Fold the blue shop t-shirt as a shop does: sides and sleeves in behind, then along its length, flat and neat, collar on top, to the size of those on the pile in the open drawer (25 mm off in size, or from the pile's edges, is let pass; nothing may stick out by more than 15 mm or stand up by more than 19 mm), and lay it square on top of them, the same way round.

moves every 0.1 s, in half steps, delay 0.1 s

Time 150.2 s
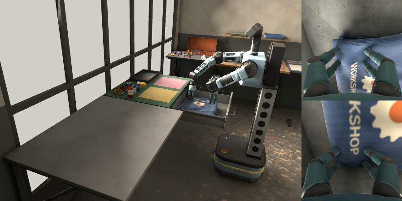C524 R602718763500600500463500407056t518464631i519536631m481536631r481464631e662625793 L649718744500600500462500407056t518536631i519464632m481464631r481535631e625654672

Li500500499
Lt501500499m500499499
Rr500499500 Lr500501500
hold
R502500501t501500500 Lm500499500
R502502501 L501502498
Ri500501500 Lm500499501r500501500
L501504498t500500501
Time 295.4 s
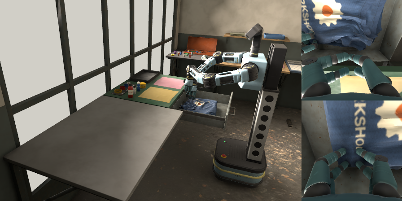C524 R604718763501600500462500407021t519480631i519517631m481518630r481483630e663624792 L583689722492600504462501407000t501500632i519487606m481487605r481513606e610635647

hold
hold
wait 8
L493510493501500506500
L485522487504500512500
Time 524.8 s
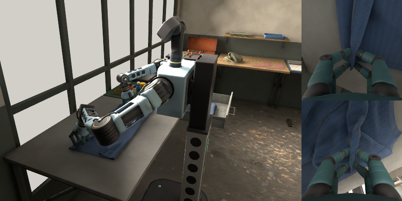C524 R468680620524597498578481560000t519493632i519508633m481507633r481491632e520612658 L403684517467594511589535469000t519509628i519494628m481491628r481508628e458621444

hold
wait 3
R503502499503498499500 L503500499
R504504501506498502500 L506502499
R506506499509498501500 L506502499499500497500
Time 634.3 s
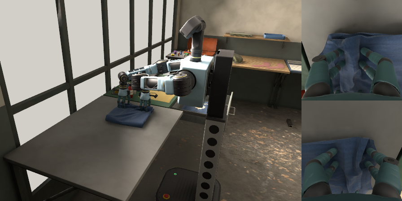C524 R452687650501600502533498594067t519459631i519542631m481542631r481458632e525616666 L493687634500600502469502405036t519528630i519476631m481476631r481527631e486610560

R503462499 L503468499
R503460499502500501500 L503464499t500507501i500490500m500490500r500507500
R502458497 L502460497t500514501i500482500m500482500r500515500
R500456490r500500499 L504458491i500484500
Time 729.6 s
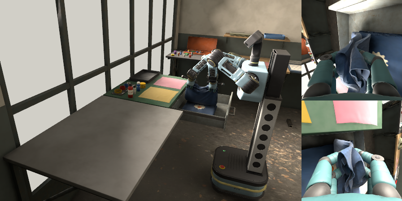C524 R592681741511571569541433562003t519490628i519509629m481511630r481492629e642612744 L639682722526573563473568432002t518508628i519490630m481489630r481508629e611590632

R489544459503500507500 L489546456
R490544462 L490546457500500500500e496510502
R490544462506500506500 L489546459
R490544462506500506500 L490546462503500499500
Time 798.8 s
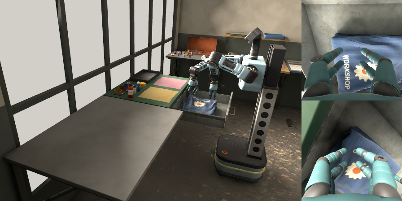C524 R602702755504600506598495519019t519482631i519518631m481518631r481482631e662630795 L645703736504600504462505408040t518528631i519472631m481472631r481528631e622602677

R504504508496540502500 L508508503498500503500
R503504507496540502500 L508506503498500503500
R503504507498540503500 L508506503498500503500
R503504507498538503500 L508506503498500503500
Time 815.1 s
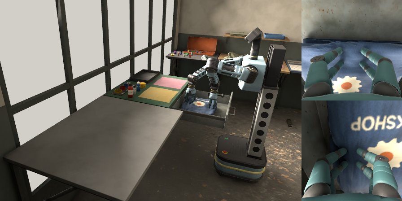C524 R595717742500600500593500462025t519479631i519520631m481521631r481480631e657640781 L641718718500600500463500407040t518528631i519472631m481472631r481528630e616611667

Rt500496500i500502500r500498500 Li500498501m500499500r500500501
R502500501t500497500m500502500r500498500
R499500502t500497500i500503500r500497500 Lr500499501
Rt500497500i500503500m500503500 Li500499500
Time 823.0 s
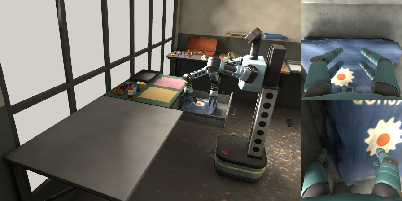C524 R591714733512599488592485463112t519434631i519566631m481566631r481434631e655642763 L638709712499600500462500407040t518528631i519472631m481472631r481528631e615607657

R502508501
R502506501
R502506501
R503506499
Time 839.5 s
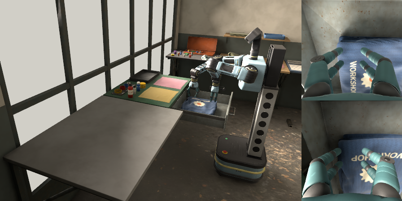C524 R604709763500600500593500462051t519466631i519533631m481533631r481467631e667635803 L650711743500600500462500407040t519528631i519472631m481472631r481528631e622615684

R507476486i500504500m500504500r500496500 L500480493e497490491
R507478486t500497500i500504500m500504500r500496500 L500482493e497490491
R506482487 L499484494
R506484487 L499486494
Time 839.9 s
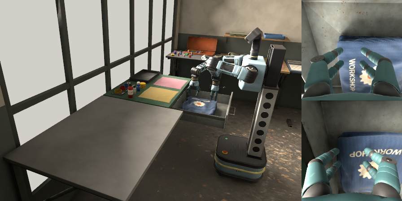C524 R605705761500600500593500462058t519463631i519537631m481537631r481463631e667633803 L649708742500600500462500407040t519528631i519472631m481472631r481528631e622613683

hold
hold
hold
hold
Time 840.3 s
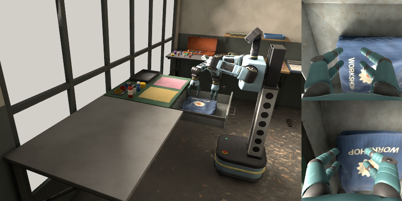C524 R606704760500600500593500462059t519462631i519538631m481538631r481462631e667633803 L649707741500600500462500407040t519528631i519472631m481472631r481528631e621612682

hold
hold
hold
hold
R499500497
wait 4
B500504500
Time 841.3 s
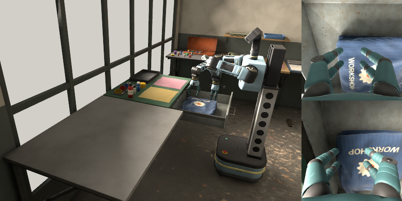C524 R605704760500600500593500462059t519462631i519538631m481538631r481462631e667633802 L649707741500600500462500407040t519528631i519472631m481472631r481528631e621612682

B501513500
R502498497 B501527500
B502541500
B502552500
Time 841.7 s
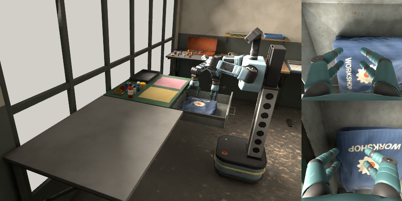C524 R603704753500600500593500462059t519462631i519538631m481538631r481462631e662633793 L646707735500600499462500407040t519528631i519472631m481472631r481528631e617612672

B502559500
B502562500
B503560499
B503555499
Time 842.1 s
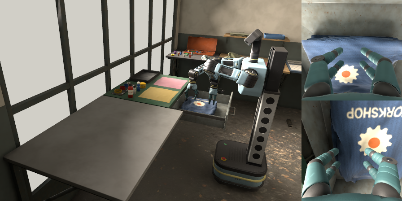C524 R593704729500600500593500462059t519462631i519538631m481538631r481462631e653633769 L637707711500600500462500407040t519528631i519472631m481472631r481528631e608612649

B502546500
B501535501
R503498502 B501521500
hold
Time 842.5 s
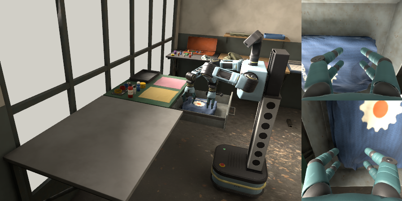C524 R586704711500600501593500462059t519462631i519538631m481538631r481462631e647633755 L629707693500600500462501407040t519528631i519472631m481472631r481529631e602612634

hold
hold
hold
hold
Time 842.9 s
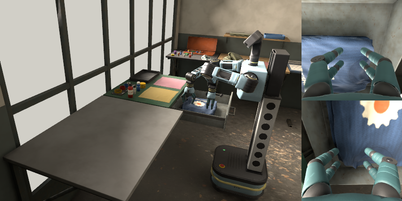C524 R586704712500600500593500462059t519462631i519538631m481538631r481462631e647633755 L629707694500600500462500407040t519528631i519472631m481472631r481529631e602612634

hold
hold
hold
R501500498499498497500t500497500i500503500m500503500r500497500 L501500498
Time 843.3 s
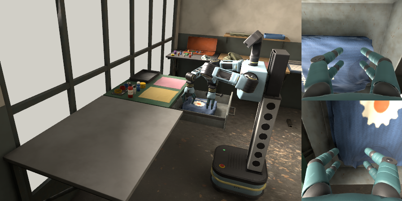C524 R586704712500600500593500462059t519462631i519538631m481538631r481462631e647633755 L629707693500600500462500407040t519528631i519472631m481472631r481529631e602612634

R501502498498496496500t500494500i500506500m500506500r500494500 L501502496
R501504496499494494500i500505500r500495500 L500504493
R501504496497494493500t500495500i500506500m500505500r500494500 L500504493
R501506496497492493500t500496500m500504500 L500504490
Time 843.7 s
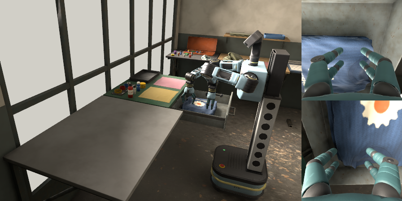C524 R586705711502600500593498464069t519457631i519543631m481543631r481457631e646633753 L629707693500600500462500407040t519528631i519472631m481472631r481529631e601612634

R499506497496492492500t500495500i500506500m500506500r500494500 L500504490
R499508497496492492500 L500506490
R501508496497492491500t500495500i500506500m500506500r500494500 L500506490
R501508496498492492500 L500508490
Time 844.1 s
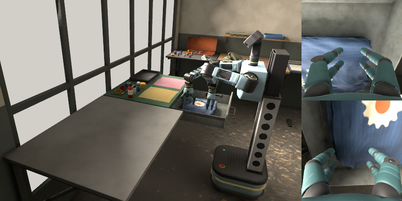C524 R586706711507600497595493468080t519452632i519548631m481548632r481452631e645635752 L629708692500600500462500408040t519528631i519472631m481472631r481529631e601612633

R501508496498490492500t500494500i500505500m500505500r500495500 L500508490
R499510497498490492500i500504500 L500508490
R499510494497492491500t500495500i500506500m500506500r500494500 L500508490
R499510494498492492500 L500508490
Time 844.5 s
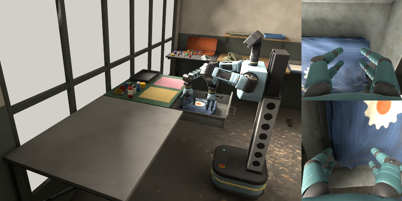C524 R585707711512599497596488473092t519446632i519554631m481553632r481447632e644636749 L629709690500600500462500407040t519528631i519472631m481472631r481529631e601613633

R499510494498492492500t500495500i500506500m500506500r500494500 L500510493
R499510494497492493500 L500510493
R498512496497492493500t500495500i500505500m500505500r500495500 L502510494
R495512497499494494500 L502510494
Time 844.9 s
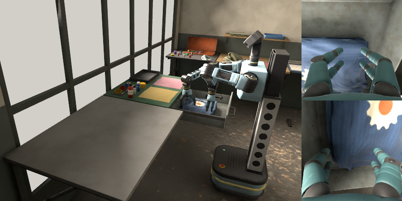C524 R585709710517598496596483478104t519440632i519560631m481560632r481440631e642637746 L628711689500600500462500407040t519528631i519472631m481472631r481529631e600614632

R492512497499494494500t500495500i500505500m500505500r500495500 L501510496
R492512497499494494500 L501512496
R492512497501494496500 L501512496
R492512497501496496500 L502512497
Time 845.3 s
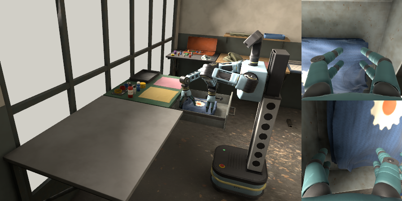C524 R584711710520598496596479481112t519434631i519566631m481565632r481435631e641639741 L628713689500600500462500407040t519528631i519472631m481472631r481529631e600615632

R494512498 L502510497
R497512498 L502510497
R498512499500498500500 L502510497
R501512498 L501510498
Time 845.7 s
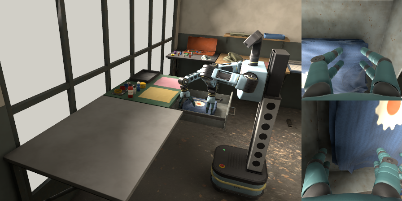C524 R583713709522597496596477482112t519434632i519566631m481566632r481434631e640640738 L629715688500600500462500407040t519528631i519472631m481472631r481529631e600616633

R501512498 L501510498
R503512499 L501510498
R503512499 L501510498
R503510499 L501508498
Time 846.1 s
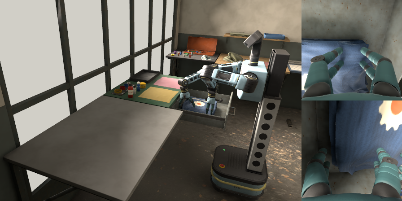C524 R583716709522597496596477483112t519434632i519566631m481566632r481434631e640641738 L628716688500600500462500407040t519528631i519472631m481472631r481529631e600617633

R501510498 L501508498
R501508498 L501508498
R503508499
L501504498
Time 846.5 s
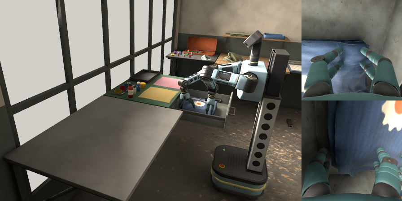C524 R583717709522597496596478483112t519434632i519566631m481566632r481434631e640642737 L628718688500600500462500407040t519528631i519472631m481472631r481528631e600618633

R503502499
Li500499500
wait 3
R504498498 Lm500500499
R507498497
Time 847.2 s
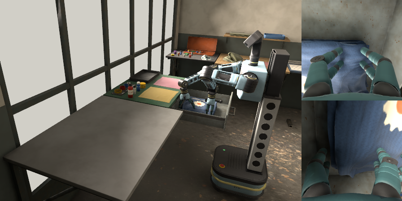C524 R583718709522597496596478483112t519434632i519566631m481566632r481434631e640642737 L628718688500600500462500407040t519528631i519472631m481472631r481528631e600618633

R508498498
R509498497 Lm500501500
R511498498
R512500496
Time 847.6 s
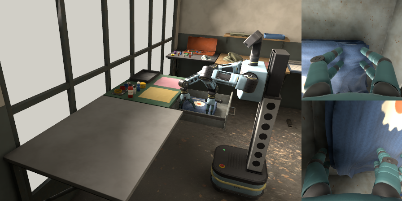C524 R584718709522597496596478483112t519434632i519566631m481566632r481434631e640642738 L628718688500600500462500407040t519528631i519472631m481472631r481528631e600618633

R512500496
R512500496
R512498496
R512498496
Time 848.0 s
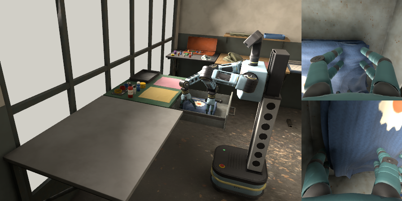C524 R586718708522597496596478483112t519434632i519566631m481566632r481434631e641642740 L628718688500600500462500407040t519528631i519472631m481472631r481528631e600618633

R512498496
R511498495r500501500 Lm500501501
R509498497 Li500500499
Rr500503501
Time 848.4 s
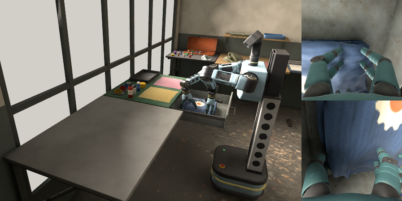C524 R587718708522598496596478483112t519434631i519566631m481566632r481431630e641642741 L628718688500600500462500407040t519528631i519472631m481472631r481528631e600618633

R506500499r500504502
Rr500504502 Lm500501500
Rr500505502
Li500500501
hold
Rr500505502 Lm500501499
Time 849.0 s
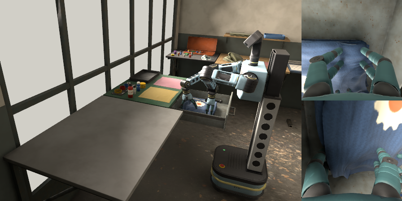C524 R587718708522598496596478483112t519434631i519566631m481566632r481433631e641642742 L628718688500600500462500407040t519528631i519472631m481472631r481528631e600618633

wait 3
L503500499
R501498498r500504501
R497498501
R494498501r500504501
R491498503 L501500498
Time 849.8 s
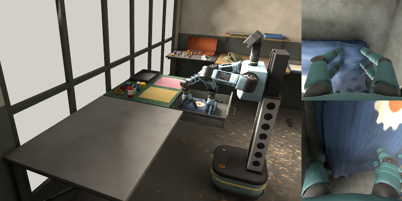C524 R587718708522597496596478483112t519434631i519566631m481566632r481436632e641642741 L629718688500600500462500407040t519528631i519472631m481473631r481529631e600618634

R488498504
R488496504500502500500r500501500
R491496503r500498500 Lm500500501
R493494503r500497499
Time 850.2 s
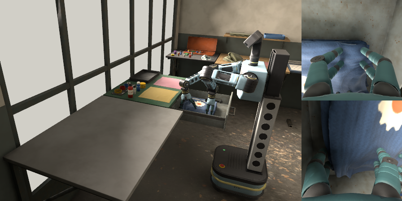C524 R585718709522597496596477483112t519434632i519566631m481566632r481437632e640642739 L629718688500600500462500407040t519528631i519472631m481472631r481528631e600618633

R496492502r500497499
R499488502
R501484503
R501482503501500503500r500499500 Lm500499500
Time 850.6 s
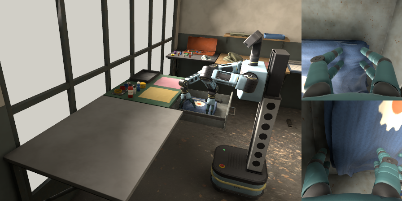C524 R584716709522597496596478482112t519434632i519566631m481566632r481435631e640641739 L629718688500600500462500407040t519528631i519472631m481472632r481528631e600618633

R502480501
R503480502502500504500
R503482502
R503482502501500503500
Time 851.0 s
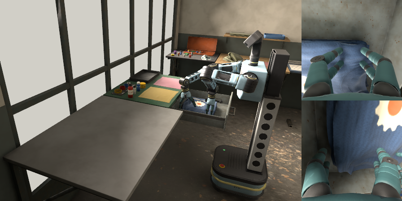C524 R584713710520598496596479482112t519434632i519566631m481566632r481434631e641639742 L629718688500600500462500407040t519528631i519472631m481472631r481528631e600618633

R503484502501500503500 Lm500500499
hold
hold
hold
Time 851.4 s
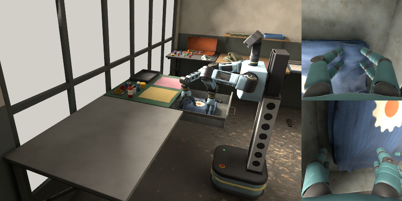C524 R584711710519598497596481482112t519434632i519566631m481566632r481434631e641638743 L629718688500600500462500407040t519528631i519472631m481472630r481528631e600618633

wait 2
R503498502501500503500t500502500i500497500m500497500r500503500 L501498498
R505496503499502504500t500504501i500494502m500494502r500507502 L501496498m500500501
R506494506501504506500t500504500i500496500m500496500r500504500 L500492500
R507492507501506506500t500503499i500497499m500497499r500503499 L500490500
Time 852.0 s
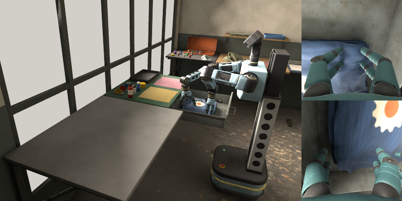C524 R585711710518598497597482482109t519437632i519562632m481562632r481438632e642638745 L629718688500600500462500407040t519528631i519472631m481472631r481528631e600617633

R509492508502506508500t500502499i500498499r500502499 L501488498499498502500
R509492508502506508500t500503499i500497499m500498499r500503499 L501488498
R509494511502506508500t500505500i500496500m500496500r500504500 L503486499e503484502
R509494511502506508500t500505500i500496500m500496500r500505500 L503486499e501484498
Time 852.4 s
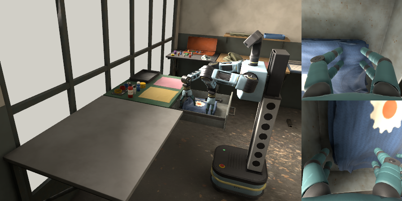C524 R586710712514599497597486478101t519441631i519559631m481559631r481441631e644637749 L629716688500600500463500407040t519528631i519472631m481472631r481529631e600616633

R509494511502506508500t500505500i500495500m500496500r500505500 L501484498
R511494512502506508500t500505500m500496500r500505500 L501482498
R510496514502508508500t500505500i500496500m500496500r500505500 L500482500
R510496514502508508500t500505500i500496500m500496500r500505500 L501482498
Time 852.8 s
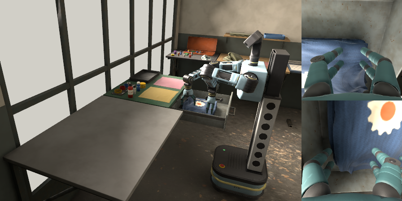C524 R587710714509600498596491475090t519448631i519554631m481554631r481447631e647636753 L629714688500600500463500407040t519528631i519472631m481472631r481529631e600614633

R510498514503508507500t500505500i500496500m500496500r500505500 L501480498
R512498515503508507500t500505500i500495500m500496500r500505500 L502480497
R510500517503508507500t500504500i500495500m500496500r500505500 L502480497
R510502517501510506500t500505500i500495500m500496500r500505500 L502480497
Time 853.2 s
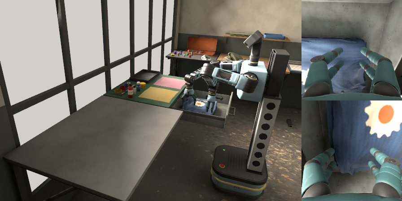C524 R588709716505600499595495471079t519454631i519549631m481550631r481453631e649635757 L629711688500600500463499407040t519528631i519472631m481472631r481529631e600612632

R511506519501510506500t500504500i500495500m500496500r500505500 L501480496
R511508519502508504500t500505500i500495500m500490500r500505500 L502480494
R511510519502508504500t500504500i500495500m500496500r500505500 L502482494
R510510517502508504500t500505500i500495500m500496500r500505500 L502482494
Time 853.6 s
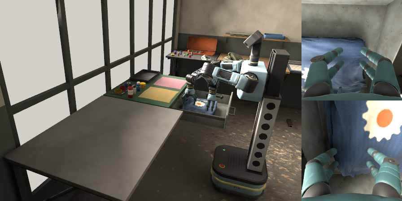C524 R589710720502600499594498466068t519459631i519543631m481543631r481458631e652636760 L629708687500600500463500407040t519528631i519472631m481472631r481529631e600610630

R508512513t500504500i500495500m500496500r500505500 L502484494
R507512512501504503500t500505500i500495500r500505500 L503486495
R504510508t500503500i500495500m500496500r500504500 L503486495
R504510505i500496500m500495500 L502488497
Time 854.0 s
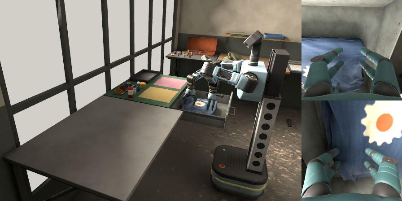C524 R591713722500600500593500463057t519465631i519538631m481539631r481464631e653636761 L629705687500600500463499407040t519528631i519472631m481472631r481529631e600609629

R501510503i500499500m500499500r500501500
R501510503t500505499i500494499m500494499r500507499
R499510502t500501500i500499500m500497500r500501500 L501498498
R499510502t500499500m500498500
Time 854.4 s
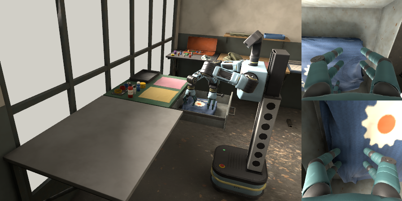C524 R591714723500600500593500463049t519468631i519533631m481535631r481468631e653637761 L629704686500600500463499407040t519528631i519472631m481472631r481529631e600609629

R500510500i500501500
R500510500
R498508499
R497504501
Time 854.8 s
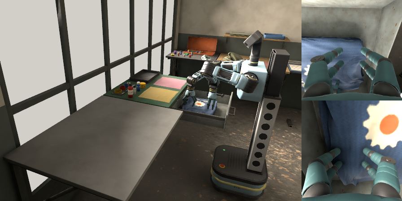C524 R590716723500600500593500463052t519466631i519534631m481534631r481467631e653638761 L629704686500600499463499407040t519528631i519472631m481472631r481529631e600609629

R497502501
R497500501
R497500501
R496500502
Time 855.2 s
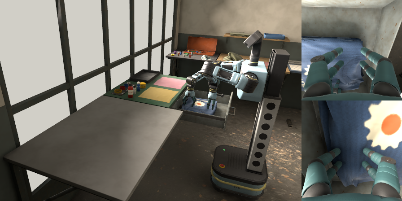C524 R590717723500600500593500463052t519466631i519534631m481534631r481467631e653638760 L629704686500600499463499407040t519528631i519472631m481472631r481529631e600609629

R496500502
hold
R498498499
R498498499
